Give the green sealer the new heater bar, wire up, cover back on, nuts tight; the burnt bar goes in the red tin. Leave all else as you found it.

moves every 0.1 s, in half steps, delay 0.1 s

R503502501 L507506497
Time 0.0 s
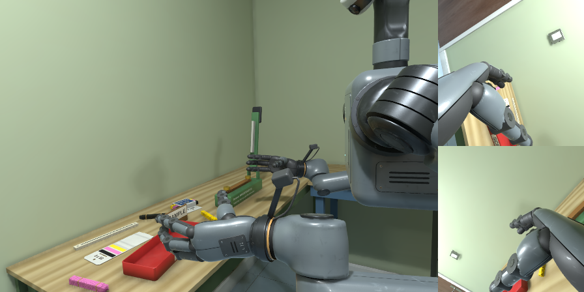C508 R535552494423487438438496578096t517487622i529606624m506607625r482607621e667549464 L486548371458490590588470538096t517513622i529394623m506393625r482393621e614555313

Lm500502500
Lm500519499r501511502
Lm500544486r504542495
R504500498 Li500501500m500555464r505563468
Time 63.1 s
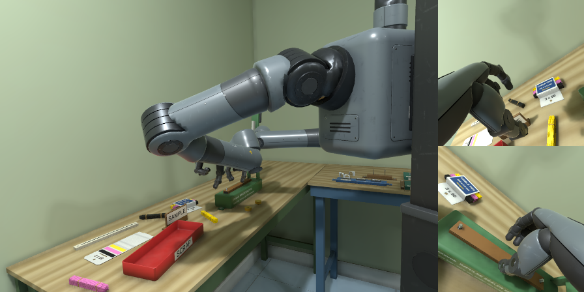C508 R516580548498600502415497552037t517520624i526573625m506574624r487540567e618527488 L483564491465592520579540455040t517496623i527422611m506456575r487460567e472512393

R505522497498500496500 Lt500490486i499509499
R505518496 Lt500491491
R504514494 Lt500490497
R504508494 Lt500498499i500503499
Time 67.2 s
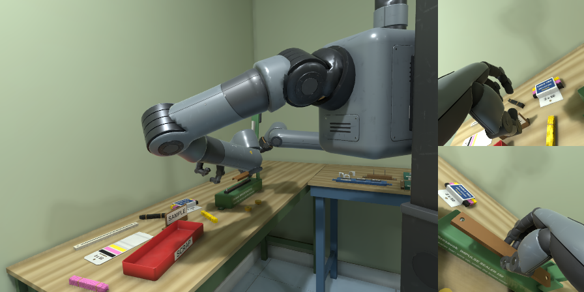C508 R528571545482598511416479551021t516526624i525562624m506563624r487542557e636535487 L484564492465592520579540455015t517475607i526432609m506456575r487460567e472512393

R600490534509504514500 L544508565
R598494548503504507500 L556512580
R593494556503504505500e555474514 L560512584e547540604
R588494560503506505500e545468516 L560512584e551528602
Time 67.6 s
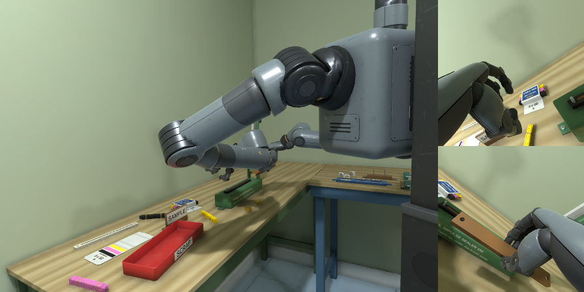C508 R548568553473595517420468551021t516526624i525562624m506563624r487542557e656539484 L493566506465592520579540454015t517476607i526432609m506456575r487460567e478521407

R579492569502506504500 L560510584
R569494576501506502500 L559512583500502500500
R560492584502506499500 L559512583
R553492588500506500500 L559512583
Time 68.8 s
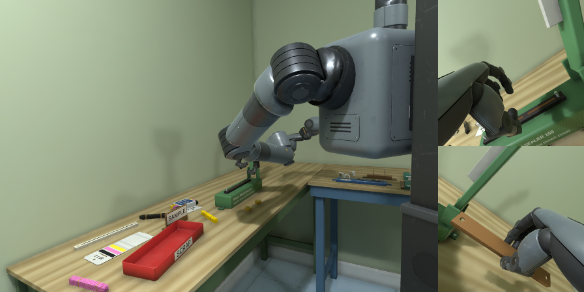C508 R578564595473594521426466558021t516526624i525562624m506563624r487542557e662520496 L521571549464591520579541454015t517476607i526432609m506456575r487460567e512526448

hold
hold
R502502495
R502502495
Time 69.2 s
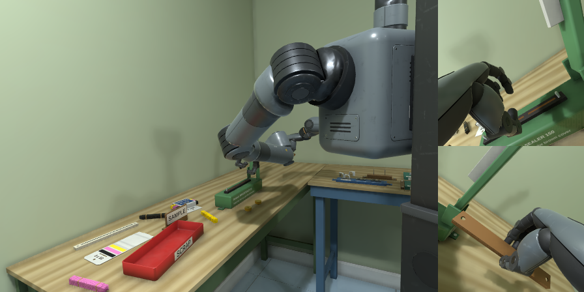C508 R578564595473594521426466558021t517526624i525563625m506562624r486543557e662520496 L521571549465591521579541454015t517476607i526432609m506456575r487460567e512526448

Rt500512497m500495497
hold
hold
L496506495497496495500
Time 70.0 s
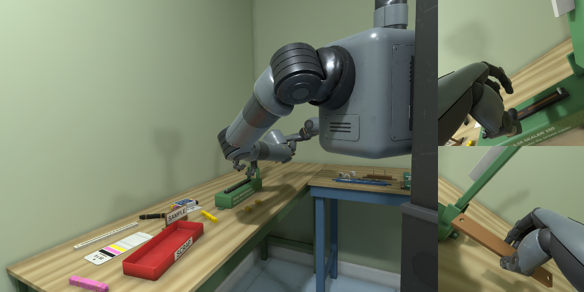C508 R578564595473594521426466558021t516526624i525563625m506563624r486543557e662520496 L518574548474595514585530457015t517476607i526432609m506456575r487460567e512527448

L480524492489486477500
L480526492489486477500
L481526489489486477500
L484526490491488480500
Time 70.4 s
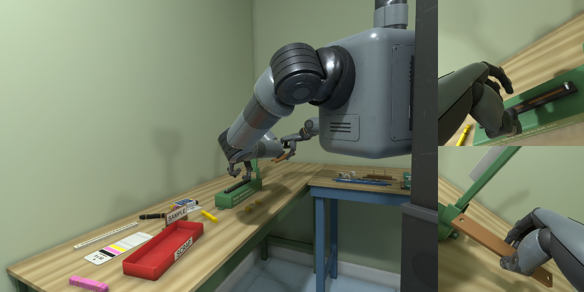C508 R578564595473594521426466558021t516526624i525563625m506563624r486543557e662520496 L515580546491600504593510466015t517476607i526432609m506456575r487460567e512527447

L489528492494492487500
L495526494497496493500
L500522496
L500518496
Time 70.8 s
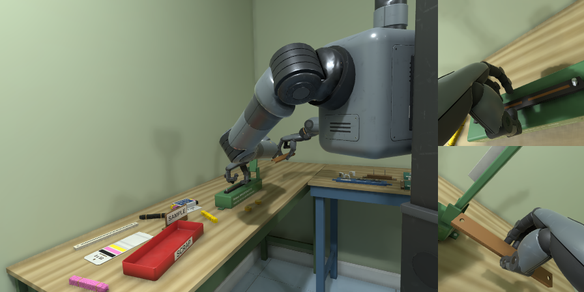C508 R578564595473594521426466558021t516526624i525563625m506563624r486543557e662520496 L513585545500600500595500470015t517476607i526432609m506456575r487460567e513528448

L502512495
L502506495
hold
L500500496
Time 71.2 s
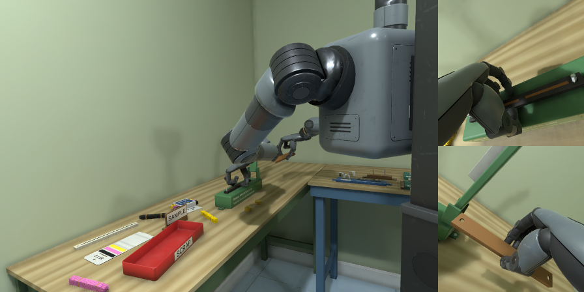C508 R578564595473594521426466558021t516526624i525563625m506563624r486543557e662520496 L513588545500600500595500470015t517476607i526432609m506456575r487460567e514529448

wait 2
L498502492500498500500
L497504488
L499504489500498500500
L501504493
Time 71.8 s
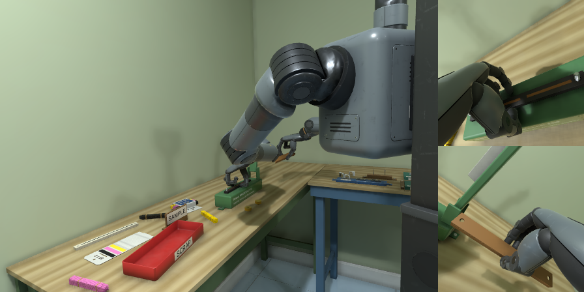C508 R578564595473594521426466558021t516526624i525563625m506563624r486543557e662520496 L512588544500600500596500471015t517476607i526432609m506456575r487460567e514529447

hold
Li500499500
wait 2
L500502496t500495500i500504500
hold
Li500504500
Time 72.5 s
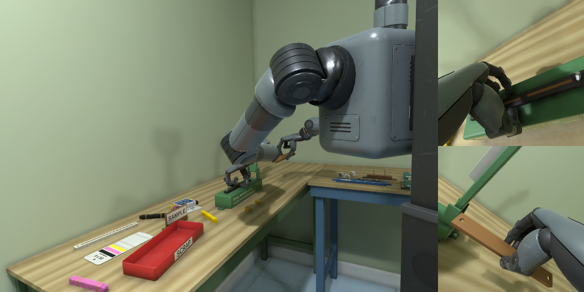C508 R578564595473594521426466558021t516526624i525563625m506563624r486543557e662520496 L512588544500600500596500472014t517475607i526432608m506456575r487460567e514529447

Li500504500
Li500504501
Lt500504500i500504501
Li500504500
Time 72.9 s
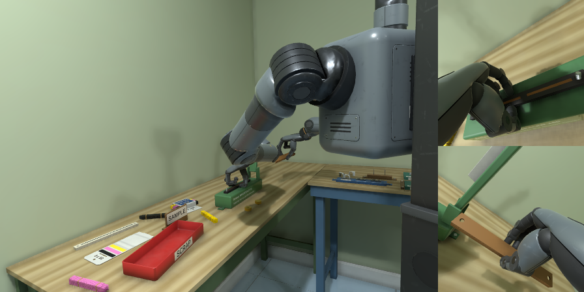C508 R578564595473594521426466558021t516526624i525563625m506563624r486543557e662520496 L512588544500600500596500472007t517471607i525438608m506456575r487460567e514529447

L501504497i500505500
Li500505500
Rm500495499
Lt500498500i500500499m500500499r500500499
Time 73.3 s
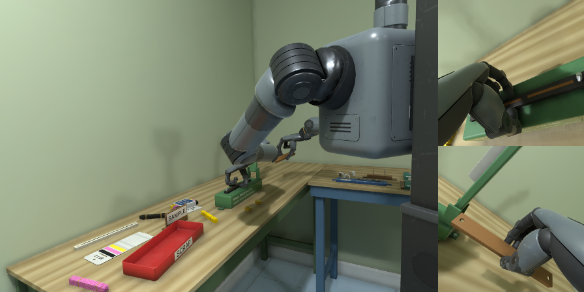C508 R578564595473594521426466558021t516526624i525563625m506563624r486543557e662520496 L512588544499600500596500472009t517475607i525443608m506456575r487460567e514529447

L504502494t501495499i500502498m500500497r500500497
Lt501492498i500505497
Li499507497m500500497r500500497
Lt500494498i499509496m500500497r500500497
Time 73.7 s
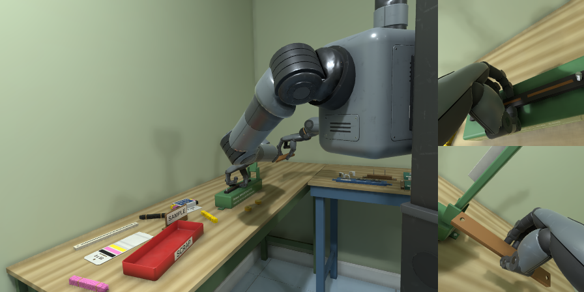C508 R578564595473594521426466558021t516526624i525563625m506563624r486543557e662520496 L512588544500600500596500472006t518472607i525442608m506456573r487460565e514529447

Lm500500497r500500497
L503504496i499508496m500500497r500500497
Lm500500497r500500497
hold
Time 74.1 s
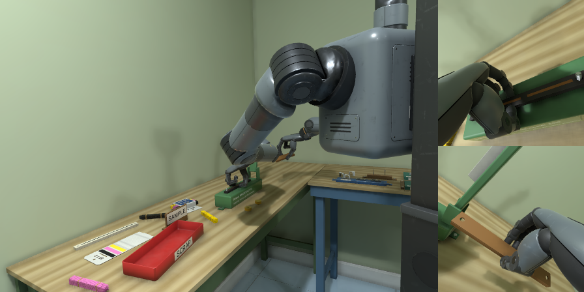C508 R578564595473594521426466558021t516526624i525563625m506563624r486543557e662520496 L512588544500600500596500472005t517471607i525442609m506456569r487460561e514529447

L500498496t501496498m500500497r500499497
L501494497
L501490497i499509495m500500497
L503484496m500499498r500499499
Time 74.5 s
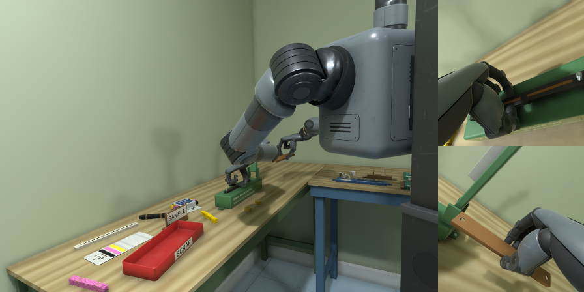C508 R578564595473594521426466558021t516526624i525563625m506563624r486543557e662520496 L512588544500600499596500472005t517470607i525442609m506456566r487459558e514529447

L502486495
hold
hold
hold
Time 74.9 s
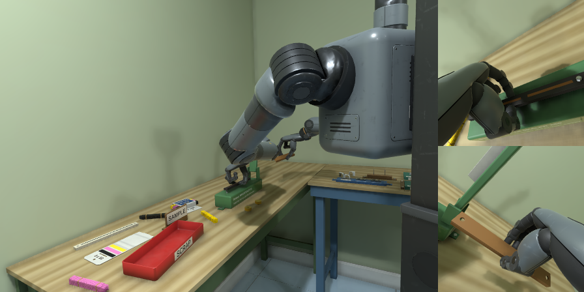C508 R578564595473594521426466558021t516526624i525563625m506563624r486543557e662520496 L512586544500600500596500472005t517471607i525442609m506455564r487458557e513529447

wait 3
L502498495
L501496497
L501492497
L502490495
L502494495
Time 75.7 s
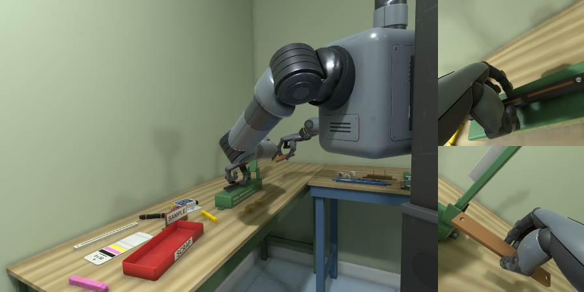C508 R578564595473594521426466558021t516526624i525563625m506563624r486543557e662520496 L512585544500600500596500472005t517470607i525442609m506455564r487458557e513529447

hold
hold
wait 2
L500498496
L500496496
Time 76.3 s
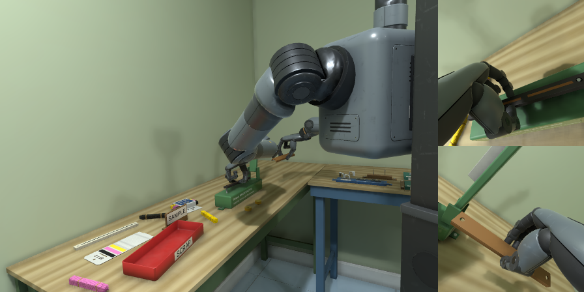C508 R578564595473594521426466558021t516526624i525563625m506563624r486543557e662520496 L512584544500600500596500472005t517470607i525442609m506455564r487458557e513529447

L500492496
L502490495
hold
hold
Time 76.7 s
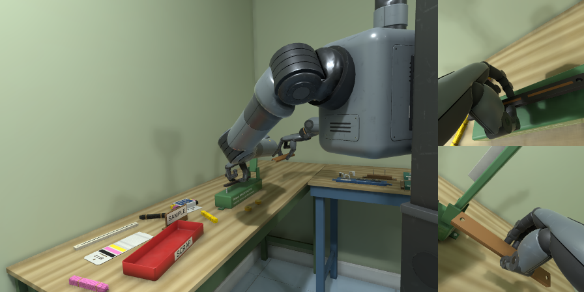C508 R578564595473594521426466558021t516526624i525563625m506563624r486543557e662520496 L512583544500600500596500472005t517471607i525442609m506455564r487458557e512528447

hold
L501494497
L501488497
L500480496
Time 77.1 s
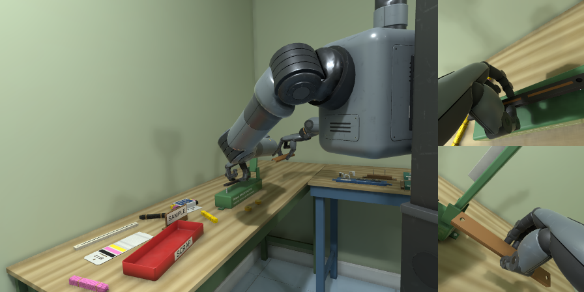C508 R578564595473594521426466558021t516526624i525563625m506563624r486543557e662520496 L512582544500600500596500472005t517470607i525442609m506455564r487458557e512528447

L500476496
L500468496
L500466491501500502500
L493474477504500509500
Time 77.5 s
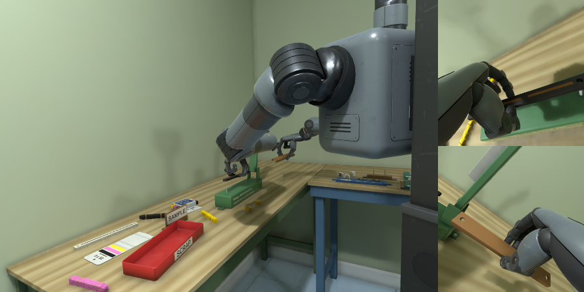C508 R578564595473594521426466558021t516526624i525563625m506563624r486543557e662520496 L512576544500600500596500472005t517470607i525442609m506455564r487458557e511527447

L485486459506498517500
L475492439508498527500e468510469
L472492423509498533500e461512459
L468490413510498535500e458512454
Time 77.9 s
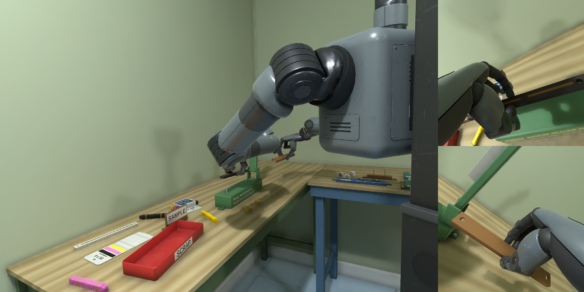C508 R578564595473594521426466558021t516526624i525563625m506563624r486543557e662520496 L509573537488599504595513473005t517470607i525442609m506455564r487458557e505529441

L466492410510498535500
L459494404507496528500
L455498402503496516500
L452500399e451496426
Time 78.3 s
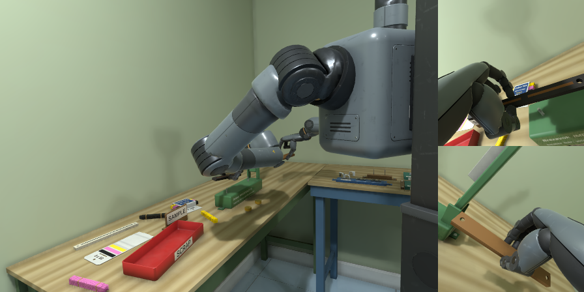C508 R578564595473594521426466558021t516526624i525563625m506563624r486543557e661520496 L500570515463592510589538476005t517470607i525442609m506455564r487458557e494532427

L451500397499498498500e451488419
L453500401499496494500e457482419
L453502401497496495500e460476415
R502500495 L453502401497496495500e464468415
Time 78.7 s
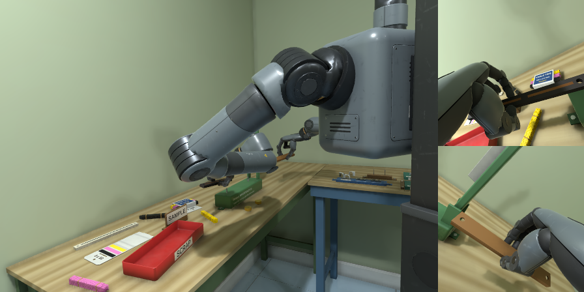C508 R578564595473594521426466558021t516526624i525563625m506563624r486543557e661520496 L490570494465593510590537477005t517470607i525442609m506455564r487458557e483530407

L453500401497496495500e468460413
L453500401497498495500e472448414
L453502401497498495500e478436415
L453506401498496492500e481420418
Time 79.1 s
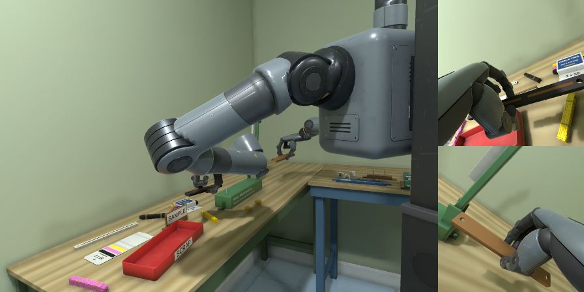C508 R578564595473594521426466558021t516526624i525563625m506563624r486543557e661520496 L480570473469595508592532478005t517470607i525442609m506455564r487458557e476520386

L451512402497496488500
L453524405496498482500
L453536405494498478500
L456542408492498475500e503372488
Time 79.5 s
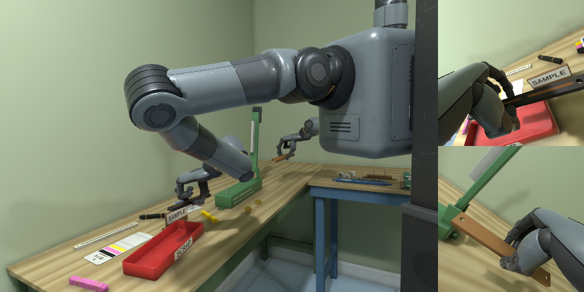C508 R578564595473594521426466558021t516526624i525563625m506563624r486543557e661520496 L470574452480598506595521479005t517470607i525442609m506455564r487458557e473497368

L458542412493498472500
L462536425493498477500
L472526445496498482500
L485514467498500490500
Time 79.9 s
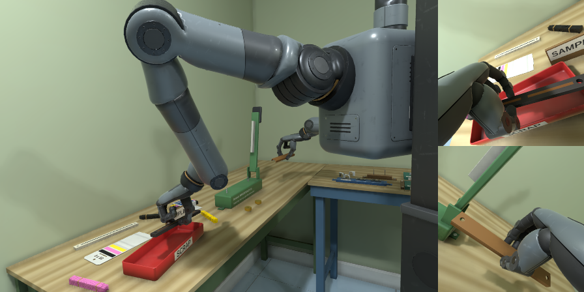C508 R578564595473594521426466558021t516526624i525563625m506563624r486543557e661520496 L462583435497600501598503480005t517470607i525442609m506455564r487458557e475469369

hold
hold
hold
Rm500494497
